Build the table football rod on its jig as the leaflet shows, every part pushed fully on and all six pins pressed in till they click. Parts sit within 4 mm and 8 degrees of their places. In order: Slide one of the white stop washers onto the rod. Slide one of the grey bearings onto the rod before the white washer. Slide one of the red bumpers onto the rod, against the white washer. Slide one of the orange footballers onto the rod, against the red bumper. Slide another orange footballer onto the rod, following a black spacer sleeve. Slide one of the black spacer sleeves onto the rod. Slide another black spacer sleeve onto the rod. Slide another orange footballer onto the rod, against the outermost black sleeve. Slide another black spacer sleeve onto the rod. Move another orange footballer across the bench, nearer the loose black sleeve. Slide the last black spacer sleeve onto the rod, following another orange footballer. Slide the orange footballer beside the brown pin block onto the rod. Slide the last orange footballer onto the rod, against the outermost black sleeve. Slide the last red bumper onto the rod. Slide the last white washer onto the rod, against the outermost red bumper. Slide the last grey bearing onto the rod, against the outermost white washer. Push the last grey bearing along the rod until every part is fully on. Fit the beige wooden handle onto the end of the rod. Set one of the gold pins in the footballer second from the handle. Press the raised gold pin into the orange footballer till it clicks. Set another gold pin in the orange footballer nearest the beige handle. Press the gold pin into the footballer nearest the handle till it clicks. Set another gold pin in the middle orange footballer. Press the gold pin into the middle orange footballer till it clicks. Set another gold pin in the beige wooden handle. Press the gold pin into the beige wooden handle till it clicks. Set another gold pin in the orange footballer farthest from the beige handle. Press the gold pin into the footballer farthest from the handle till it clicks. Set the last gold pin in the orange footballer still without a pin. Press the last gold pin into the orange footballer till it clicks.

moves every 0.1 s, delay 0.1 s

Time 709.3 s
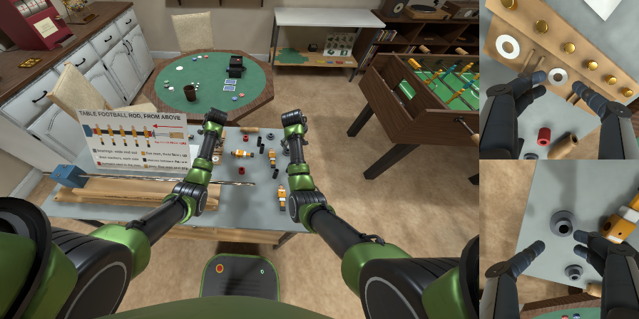C555 R569678398495599511411500455040t500471645i512528646m488528646e558639299 L470681405500600500456500590036t500527645i512474647m488474647e461639305

R499511492 L501513499
R499514497 L500509499
R499515499 L500506499
R500513500501500500500
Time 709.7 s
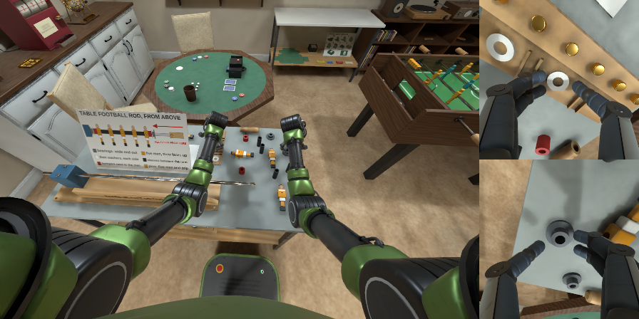C555 R568682395495599510411500455040t500471645i512528646m488528646e558642296 L471686405500600500456500590036t500527645i512474647m488474647e461639305

R500510499
R500506499 L500499499
hold
hold
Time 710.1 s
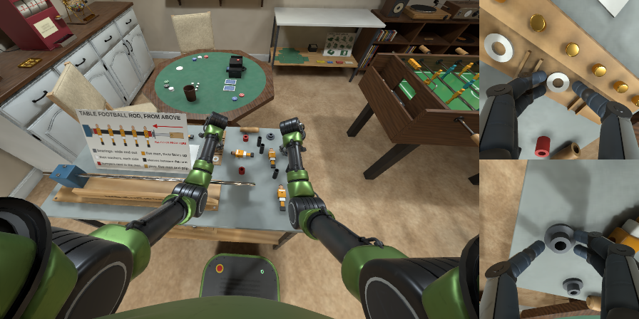C555 R568686395495599511411500455040t500471645i512528646m488528646e558642295 L471686405500600500456500590036t500527645i512474647m488474647e461639305

hold
Lt500496500i500505500m500505500
Lt500495500i500506500
Li500506500m500505500
Lt500495500i500506500m500505500
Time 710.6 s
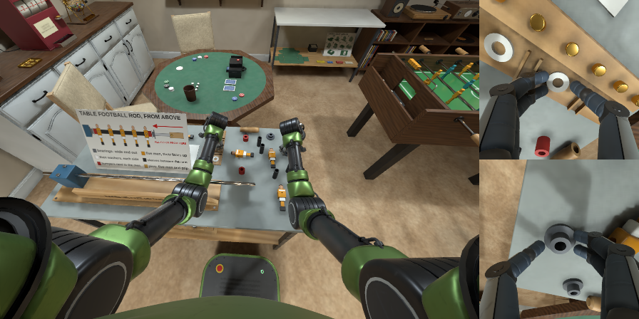C555 R568686395495599511411500455040t500471645i512528646m488528646e558642295 L471686405500600500456500590028t500524645i512478647m488478647e461639305

Lt500495500i500506500m500505500
Lt500495500i500506500m500505500
Lt500495500i500506500m500505500
Lt500495500i500506499m500506500
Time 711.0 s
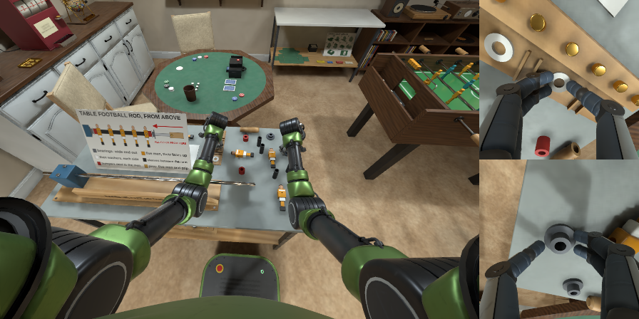C555 R568686395495599511411500455040t500471645i512528646m488528646e558642295 L471686405500600500456500590017t500518645i512484647m488483647e461639305

Lt500495500i500501499m500506500
Lt500498499i500504498m500502499
Lt500495497i500507497m500505497
Lt500491496i500509497m500507497
R500499499 Lm500507497
hold
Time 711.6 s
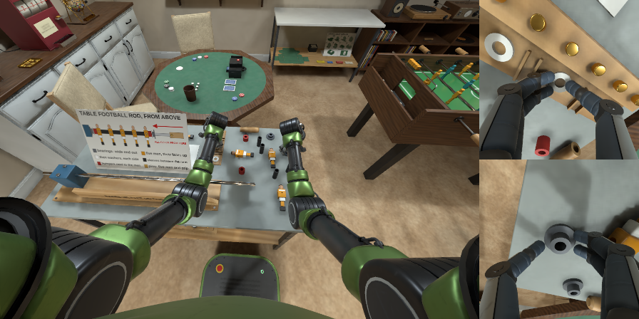C555 R568686395495599511411500455040t500471645i512528646m488528646e558642295 L471686405500600500456500590015t500517645i512486647m488485647e461639305

L500499499
hold
L500500499
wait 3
Rt500505500i500495500m500495500
hold
Rt500505500
Rt500505500i500495500m500495500
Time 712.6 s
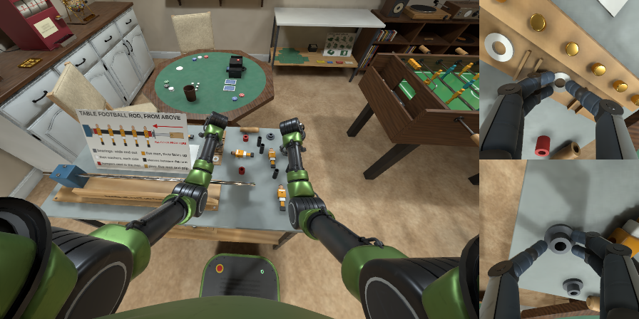C555 R568686395495599511411500455032t500475645i512524646m488524646e558642295 L471686405500600500456500590015t500517645i512486647m488485647e461639305

Rt500505500i500495500m500495500
Rt500505500
Rt500501500i500495500m500501500
Ri500495500
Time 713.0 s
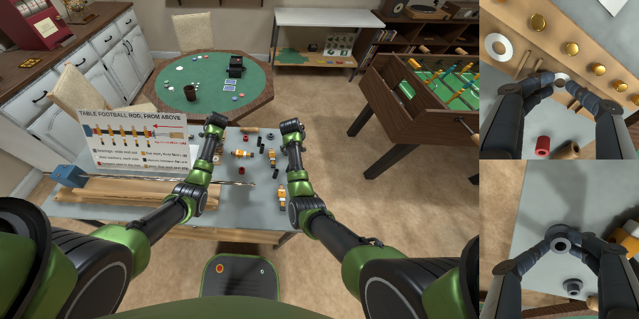C555 R568686395495599511411500455024t500479646i512520647m488521647e558642295 L471686405500600500456500590015t500517645i512486647m488485647e461639305

Rt500503499i500499499m500498499
Rt500507498i500498499m500495499
hold
Ri500496499m500495499
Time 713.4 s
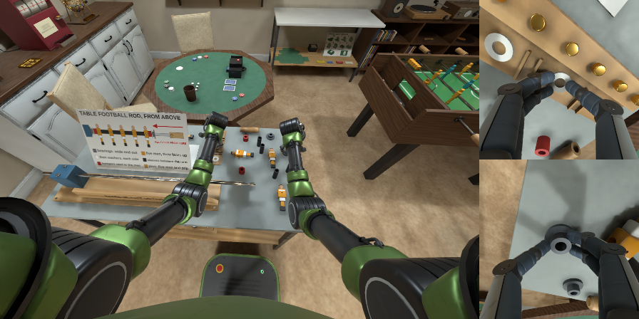C555 R568686395495599511411500455023t500480645i512519647m488521646e558642295 L471686405500600500456500590015t500517645i512486647m488485647e461639305

R500496499t500506498 L499498499
R500492499m500494499 L499495499
R498483499500501503500 L500490499
R494473500500503508500i500495498 L500484499
